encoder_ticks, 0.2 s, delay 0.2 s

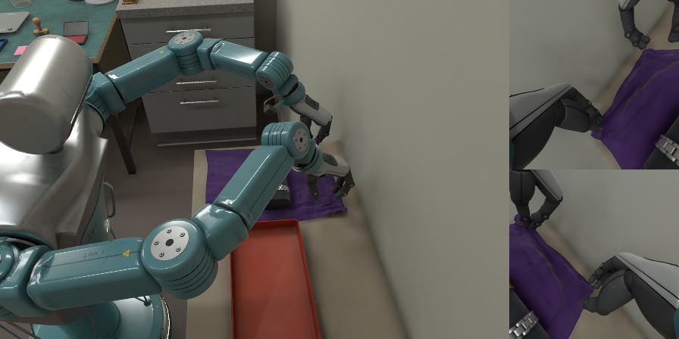R joints 123 8 -91 64 -106 70 -132, 712 -3 57, 1 0 -100, 98 21 1, 32, tips 15 24 125, 21 72 126, 4 71 126. L joints 120 37 -90 81 76 -66 36, 713 188 39, 1 0 -100, -98 20 -1, 0, tips 14 -42 125, 21 -50 126, 4 -48 126. Torso joints 104. Base. Camera 545 -572 717, 1 70 -71, 100 -4 -2
3443,2141,1016,2779,842,2844,541,32,15,24,125,21,72,126,4,71,126,3414,2464,1026,2967,2911,1293,2460,0,14,-42,125,21,-50,126,4,-48,126,104,0,0,2048

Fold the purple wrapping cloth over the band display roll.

3439,2127,1018,2743,846,2837,518,45,15,17,125,21,77,125,4,77,126,3399,2460,1001,2957,2903,1328,2464,0,15,-51,123,21,-45,124,4,-44,125,104,0,0,2048
